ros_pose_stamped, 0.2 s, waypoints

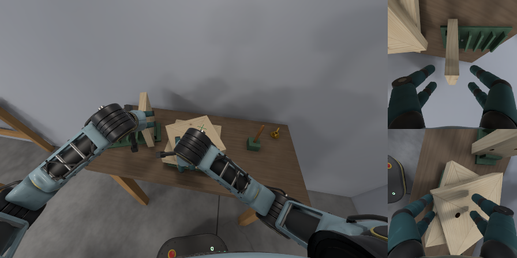R 413 -1 117, 44 11 -89, 89 4 45, 69, tips 18 -42 131, 19 43 131, -19 43 131, -19 -43 131. L 524 148 202, 71 4 -71, -6 100 -1, 62, tips 19 39 131, 19 -39 131, -19 -39 131, -19 39 131. Base. Head -6 50. Camera 129 -8 602, 64 -7 -77, -11 -99 0
right_pose: {position: {x: 0.4130, y: -0.0015, z: 0.1175}, orientation: {x: 0.663, y: 0.712, z: 0.195, w: 0.127}}
right_gripper: {position: 0.0689}
right_thumb: {thumb_x: 0.0183, thumb_y: -0.0424, thumb_z: 0.1310}
right_index: {index_x: 0.0186, index_y: 0.0427, index_z: 0.1314}
right_middle: {middle_x: -0.0186, middle_y: 0.0427, middle_z: 0.1314}
right_ring: {ring_x: -0.0186, ring_y: -0.0427, ring_z: 0.1314}
left_pose: {position: {x: 0.5239, y: 0.1483, z: 0.2020}, orientation: {x: -0.027, y: 0.923, z: 0.008, w: 0.384}}
left_gripper: {position: 0.0620}
left_thumb: {thumb_x: 0.0185, thumb_y: 0.0391, thumb_z: 0.1308}
left_index: {index_x: 0.0186, index_y: -0.0390, index_z: 0.1309}
left_middle: {middle_x: -0.0186, middle_y: -0.0389, middle_z: 0.1311}
left_ring: {ring_x: -0.0186, ring_y: 0.0394, ring_z: 0.1309}
base: {forward: 0.0000, left: 0.0000, turn_left: 0.000}
head: {pan: -0.110, tilt: 0.872}

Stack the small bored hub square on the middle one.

right_pose: {position: {x: 0.4098, y: -0.0024, z: 0.1209}, orientation: {x: 0.663, y: 0.711, z: 0.195, w: 0.127}}
right_gripper: {position: 0.0697}
right_thumb: {thumb_x: 0.0183, thumb_y: -0.0434, thumb_z: 0.1310}
right_index: {index_x: 0.0186, index_y: 0.0430, index_z: 0.1314}
right_middle: {middle_x: -0.0186, middle_y: 0.0430, middle_z: 0.1314}
right_ring: {ring_x: -0.0186, ring_y: -0.0430, ring_z: 0.1314}
left_pose: {position: {x: 0.5289, y: 0.1485, z: 0.1972}, orientation: {x: -0.027, y: 0.923, z: 0.008, w: 0.384}}
left_gripper: {position: 0.0522}
left_thumb: {thumb_x: 0.0185, thumb_y: 0.0341, thumb_z: 0.1308}
left_index: {index_x: 0.0186, index_y: -0.0340, index_z: 0.1309}
left_middle: {middle_x: -0.0186, middle_y: -0.0339, middle_z: 0.1311}
left_ring: {ring_x: -0.0186, ring_y: 0.0344, ring_z: 0.1309}
base: {forward: 0.0000, left: -0.0001, turn_left: 0.000}
